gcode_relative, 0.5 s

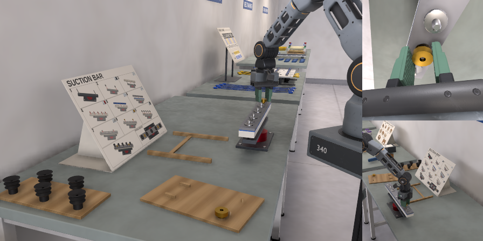R 62 -467 136, 0 0 -100, 96 -28 0, 29. Base. Camera 927 611 416, -41 -87 -27, -91 42 0

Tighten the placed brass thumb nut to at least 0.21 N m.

G91 G1 X-0.1 Y0.5 Z-1.0 A0.1 B0.0 C-22.8 S18.7
